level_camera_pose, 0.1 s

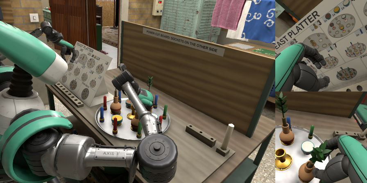R 47 471 786, -10 93 36, 96 -1 28, 26, tips 15 26 125, 24 66 125, 7 67 125, -10 40 65, -22 40 58. L -381 410 1167, -1 100 0, -67 -1 -74, 25, tips 15 -27 124, 23 -67 126, 7 -67 125, -10 -40 66, -22 -39 60. Base. Camera 620, 3 45 89, 100 -7 0
R512618446490593536596499528026t500500500i500500500m500500500r500500500l500500500 L405602542499600500433499426025t500500500i500500500m500500500r500500500l500500500 B500500500

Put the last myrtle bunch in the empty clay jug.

R513617443490593536596499528026r500500501l501500500 L405602542499600500433499426026
